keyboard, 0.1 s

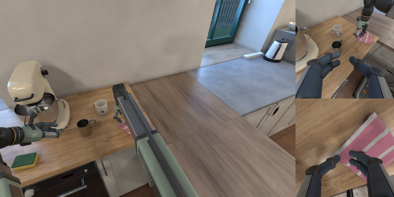R -151 714 653, 0 100 -1, 100 0 1, 21, tips 0 -20 145, 12 18 146, -12 18 146. L -390 514 424, 31 64 70, 91 0 -41, 21, tips 0 20 146, 12 -18 146, -12 -18 146. Camera 745, 0 63 78, 100 0 0

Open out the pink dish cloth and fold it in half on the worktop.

-
